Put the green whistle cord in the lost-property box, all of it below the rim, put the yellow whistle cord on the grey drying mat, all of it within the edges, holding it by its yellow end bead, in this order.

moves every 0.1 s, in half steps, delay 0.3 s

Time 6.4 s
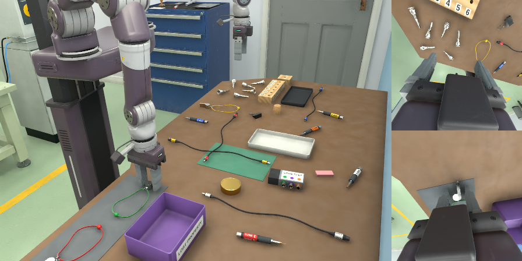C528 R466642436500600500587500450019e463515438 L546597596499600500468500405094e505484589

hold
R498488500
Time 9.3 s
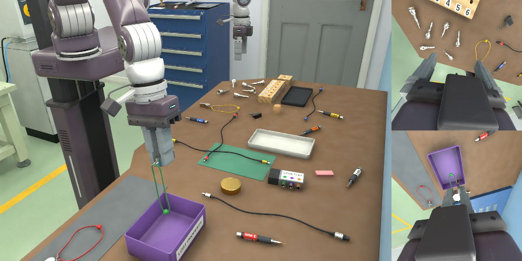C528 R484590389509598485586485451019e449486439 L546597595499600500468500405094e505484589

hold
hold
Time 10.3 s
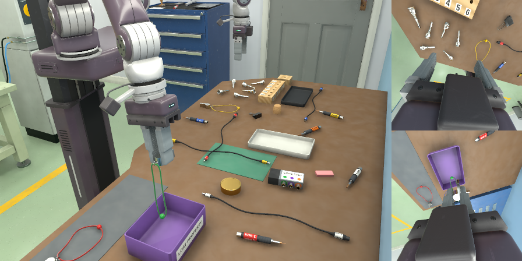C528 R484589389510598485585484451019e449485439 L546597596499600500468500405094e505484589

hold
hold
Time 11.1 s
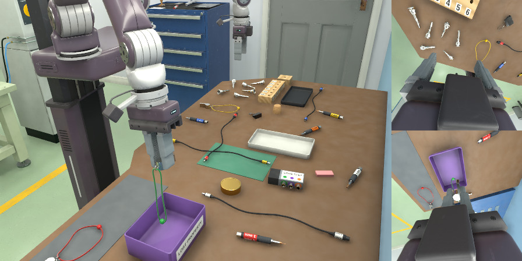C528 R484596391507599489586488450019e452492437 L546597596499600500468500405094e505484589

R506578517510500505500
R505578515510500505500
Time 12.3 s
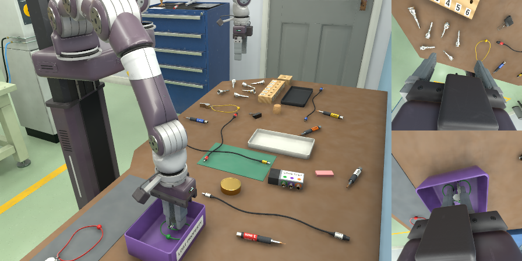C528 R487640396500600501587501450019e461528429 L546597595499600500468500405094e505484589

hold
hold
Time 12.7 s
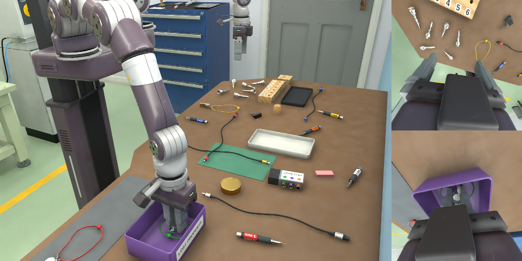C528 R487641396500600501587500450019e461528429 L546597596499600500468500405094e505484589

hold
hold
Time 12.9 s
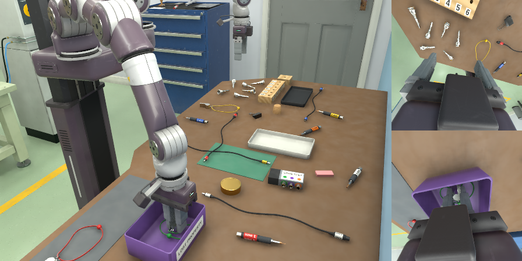C528 R487641396500600501587500450019e461528429 L546597595499600500468500405094e505484589

hold
R498498502500500500517
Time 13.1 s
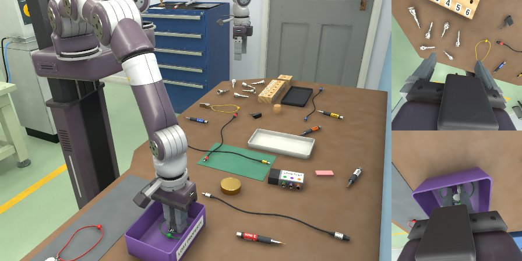C528 R487641396500600501587500450019e461528429 L546597596499600500468500405094e505484589

hold
hold
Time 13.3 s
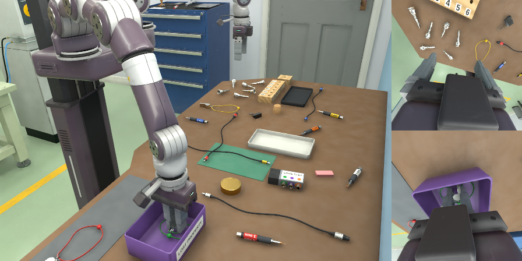C528 R487641396500600501587500450019e461528429 L546597596499600500468500405094e505484589

hold
R500498500
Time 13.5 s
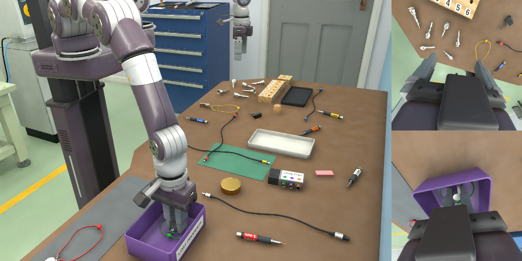C528 R487641396500600501587500450036e461528429 L546597596499600500468500405094e505484589

hold
hold
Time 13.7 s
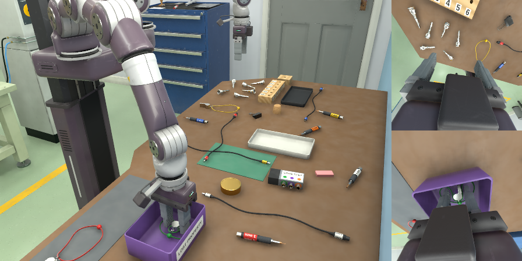C528 R487641396500600501587500450036e461528429 L546597596499600500468500405094e505484589

hold
hold
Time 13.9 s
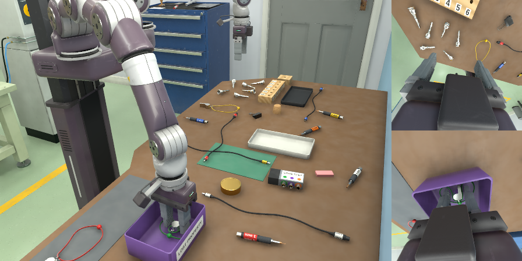C528 R487641396500600501587500450036e461528429 L546597596499600500468500405094e505484589

hold
R498472502
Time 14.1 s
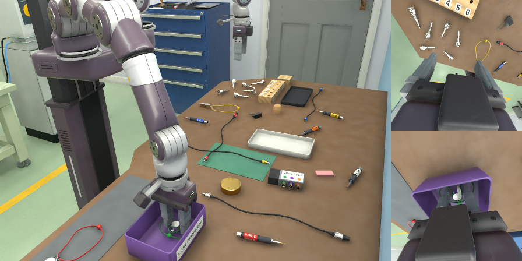C528 R487641396500600501587500450036e461528429 L546597596499600500468500405094e505484589

R498444502
R500418504
R501404510500500500496
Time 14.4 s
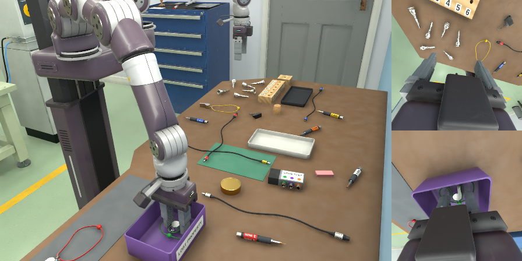C528 R487641396500600501587501450036e461526429 L546597595499600500468500405094e505484589

R509404531502500500500
R517418556504500500500
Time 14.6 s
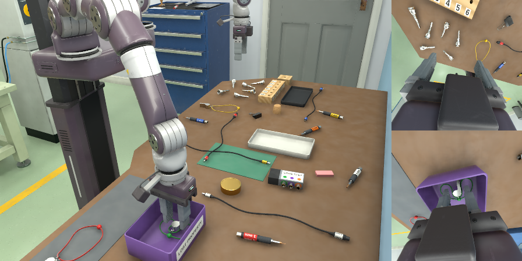C528 R487634396500600500587500450036e460519430 L546597595499600500468500405094e505484589

R526448581506500499500
R532478600508500497500
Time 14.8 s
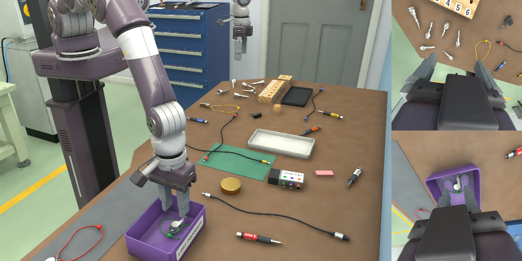C528 R487623397501600500587499450032e460509433 L546597595499600500468500405094e505484589

R536494608509500495500
R534500610509500495500
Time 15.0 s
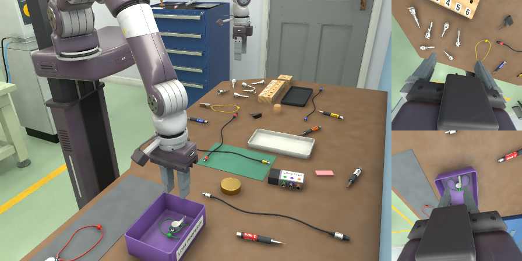C528 R490615404501600501587500450032e461502437 L546597596499600500468500405094e505484589

R534500608511500495500
R534500608510498497500
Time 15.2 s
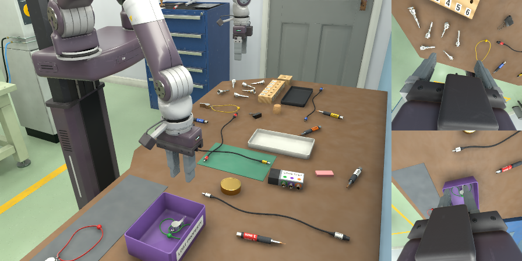C528 R494614415502600504587500450032e464500443 L546597596499600500468500405094e505484589

R536500608511498495500
R536500608509500495500
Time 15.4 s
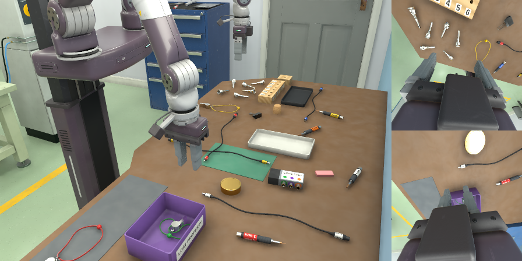C528 R497614427504600506587500450032e467498448 L546597596499600500468500405094e505484589

R534500608509500495500
R534500608511500495500
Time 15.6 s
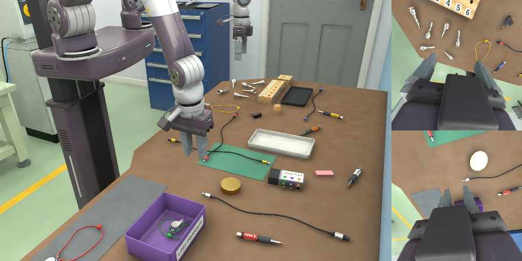C528 R501614438505599509587500451032e470497453 L546597596499600500468500405094e505484589

R534502608511500495500
R536500606509500495500
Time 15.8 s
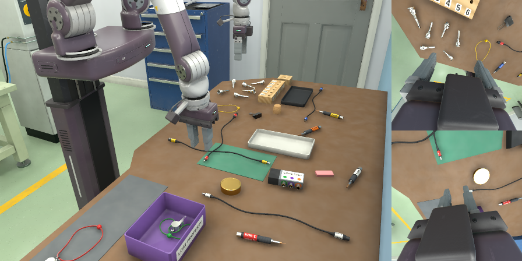C528 R505614449507599512587500451032e472496460 L546597596499600500468500405094e505484589

R536500606509500495500
R536500608511500495500
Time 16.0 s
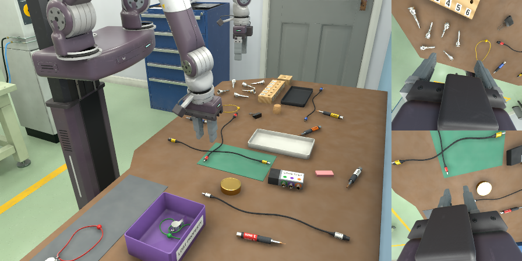C528 R509615461508599515587500451032e475496466 L546597596499600500468500405094e505484589

R536500608511500495500
R534500606509500495500
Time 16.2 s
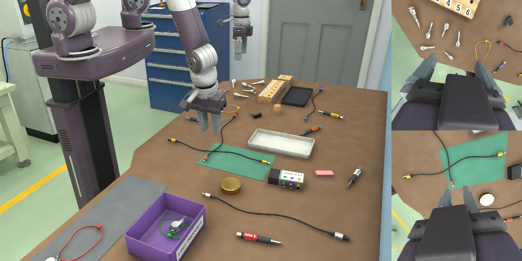C528 R513615472510598517587500451032e477497473 L546597596499600500468500405094e505484589

R536498604509500493500e518510558 Le500502500
R536498606511500493500
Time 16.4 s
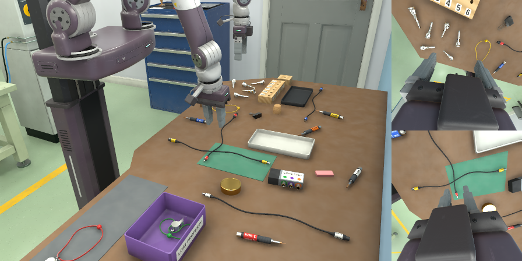C528 R517615484511597520587500451032e479498479 L546597596499600500468500405094e505484589

R536500606511500495500
R536500606511500495500
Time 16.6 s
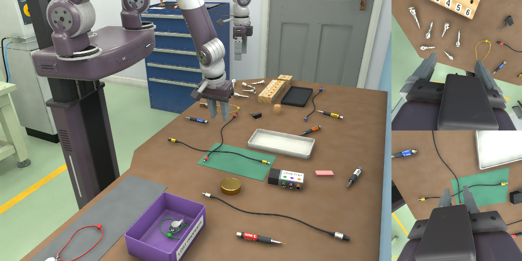C528 R520615495513597523587500451032e480498486 L546597596499600500468500405094e505484589

R536502606509500495500
R534506606509500495500
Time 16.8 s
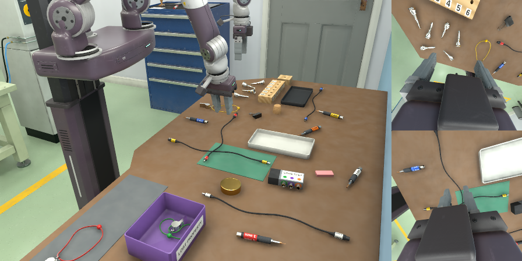C528 R523615504514596525587500451032e481499489 L546597596499600500468500405094e505484589

R534514606511500493500
R534522604511500493500
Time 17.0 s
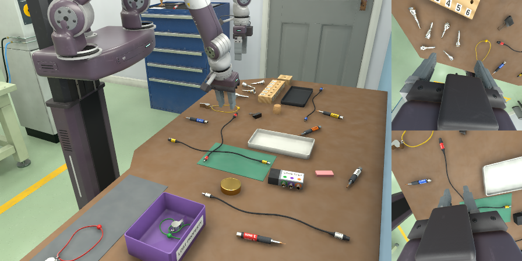C528 R528615518516595529587500451032e483502499 L546597596499600500468500405094e505484589

R534530600509500495500
R535536598509500495500
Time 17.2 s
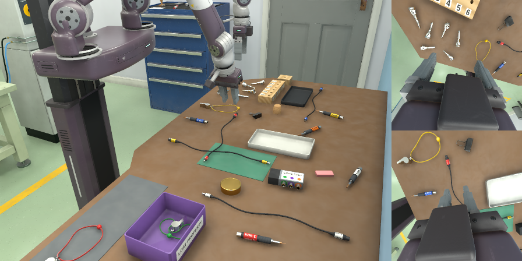C528 R532616529517594531587500451032e484506505 L546597596499600500468500405094e505484589

R533544596509500493500
R529548589509500493500
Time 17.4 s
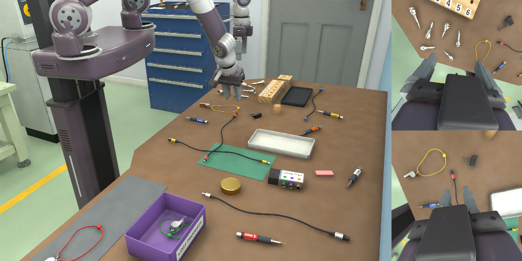C528 R536619540519592534587500451032e485512511 L546597596499600500468500405094e505484589

R523544573509500495500
R517532552507500495500
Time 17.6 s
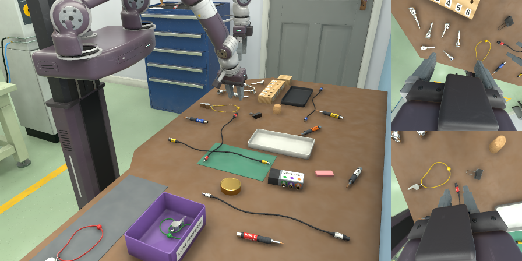C528 R539624551520591536587500451032e486520516 L546597596499600500468500405094e505484589

R509516527
hold
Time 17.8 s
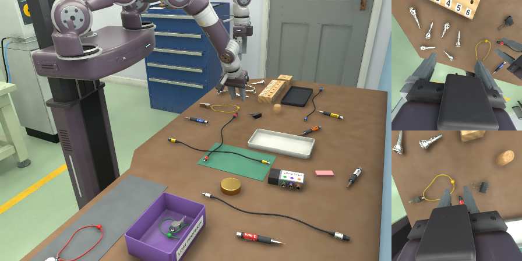C528 R542629560521590538587500451032e486528520 L546597596499600500468500405094e505484589

R498500502502500498500
R498500500
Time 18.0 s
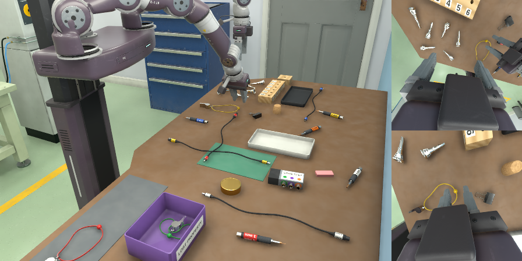C528 R544632564522589540587500451032e486531521 L546597596499600500468500405094e505484589

hold
R498500498
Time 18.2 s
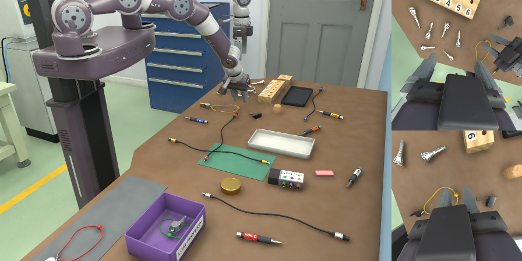C528 R544633565523589540587500451032e486532521 L546597596499600500468500405094e505484589

R494512499
R490526499
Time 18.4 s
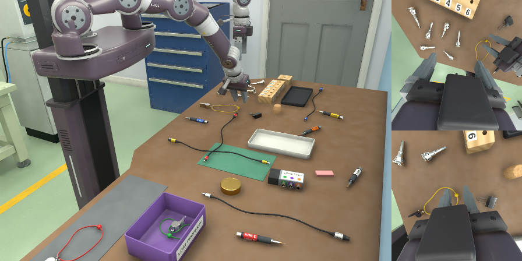C528 R544633565523588541587500451032e486532521 L546597596499600500468500405094e505484589

R490528499
R490524499
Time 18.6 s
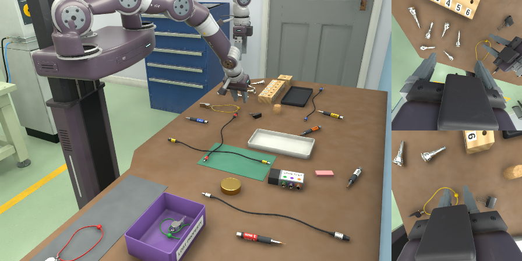C528 R544633565523588541587500451032e486533521 L546597596499600500468500405094e505484589

R494516499
R494510499
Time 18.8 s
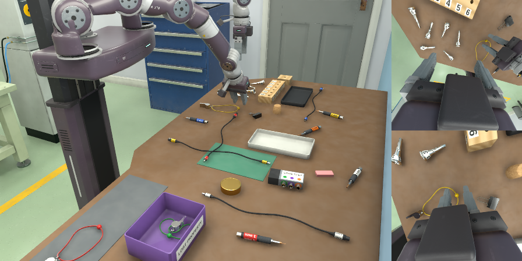C528 R544636565523588541587500451032e486535522 L546597596499600500468500405094e505484589

R498504500
R498500498
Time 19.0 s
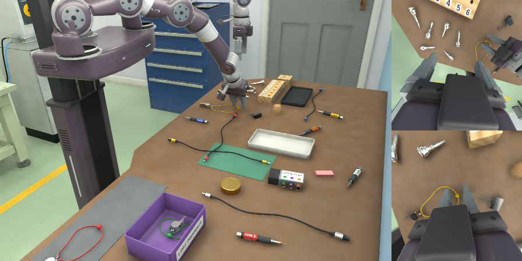C528 R543639565523588541587500451032e486538522 L546597596499600500468500405094e505484589

R498498498
hold
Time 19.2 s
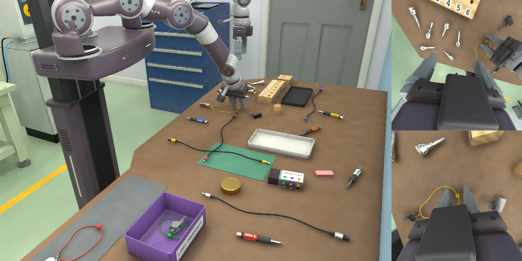C528 R542640565523588541587500451032e486539522 L546597596499600500468500405094e505484589

R498498500502500500468
hold
